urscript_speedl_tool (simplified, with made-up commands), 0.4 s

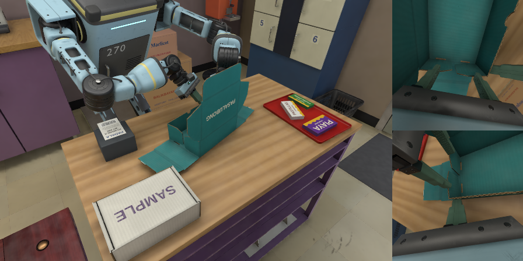R 23 557 886, 63 77 -12, -50 28 -82, 0. L 101 539 838, -5 100 4, -70 -7 71, 80. Base. Camera 624, 0 63 78, 100 0 0

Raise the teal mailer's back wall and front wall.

right: speedl(in_tool([0.000, 0.000, 0.000, 0.00, 0.00, 0.00]), a=5)
right: rq_move(255)
left: speedl(in_tool([0.003, -0.004, 0.011, 0.21, 0.00, -0.04]), a=5)
left: rq_move(83)
set_base([0.000, 0.000, 0.000])
